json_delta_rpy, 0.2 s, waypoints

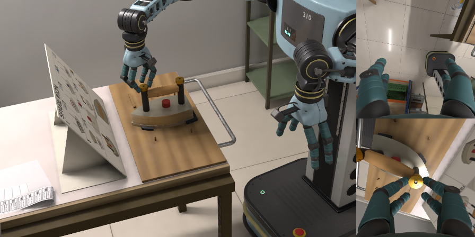R 570 -204 152, 0 0 -100, 97 26 0, 24, tips 19 -19 131, 19 21 132, -19 20 131, -19 -20 131. L 412 410 277, 0 0 -100, 0 -100 0, 112, tips 19 66 131, 19 -66 131, -19 -66 131, -19 66 131. Base. Camera 1033 1129 1057, -32 -73 -60, -90 44 -6

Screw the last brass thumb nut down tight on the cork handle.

{"right": {"position": {"x": 2.3, "y": 0.4, "z": -0.3}, "rotation": {"roll": -0.1, "pitch": 0.0, "yaw": 7.9}, "grip": 0.07, "thumb": {"thumb_x": 0.0, "thumb_y": 3.0, "thumb_z": 0.0}, "index": {"index_x": 0.0, "index_y": -6.0, "index_z": 0.0}, "middle": {"middle_x": 0.0, "middle_y": -5.0, "middle_z": 0.0}, "ring": {"ring_x": 0.0, "ring_y": 5.0, "ring_z": 0.0}}, "left": {"position": {"x": 0.0, "y": 0.2, "z": -0.1}}}
